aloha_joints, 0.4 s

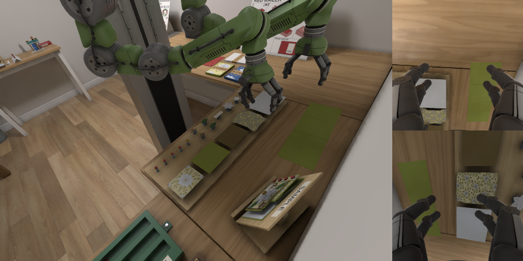R joints -39 -15 81 43 129 125 -9, 458 66 898, 18 -1 -98, -98 -4 -18, 77, tips 18 -49 146, 18 44 147, -18 43 146, -18 -44 147. L joints 12 -6 63 59 67 -156 -123, 505 290 904, 1 1 -100, 100 5 1, 109, tips 18 63 147, 18 -62 147, -18 -62 147, -18 62 147. Torso joints 697. Base. Camera 731 -428 1312, -60 43 -67, 70 69 -18
[0.212, -0.111, 1.104, 1.037, 1.163, -2.722, -2.141, 0.86, 0.018, 0.063, 0.147, 0.018, -0.062, 0.147, -0.018, -0.062, 0.147, -0.018, 0.062, 0.147, -0.679, -0.264, 1.407, 0.751, 2.244, 2.189, -0.160, 0.61, 0.018, -0.049, 0.146, 0.018, 0.044, 0.147, -0.018, 0.043, 0.146, -0.018, -0.044, 0.147, 0.697, 0.000, 0.000, 0.000]

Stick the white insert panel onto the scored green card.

[0.037, -0.423, 1.250, 1.190, 1.158, -2.705, -2.005, 0.87, 0.018, 0.062, 0.147, 0.018, -0.063, 0.147, -0.018, -0.063, 0.147, -0.018, 0.063, 0.147, -0.519, -0.502, 1.458, 0.987, 2.267, 2.036, -0.280, 0.44, 0.018, -0.036, 0.146, 0.018, 0.032, 0.147, -0.018, 0.032, 0.146, -0.018, -0.032, 0.147, 0.694, 0.000, 0.000, 0.000]
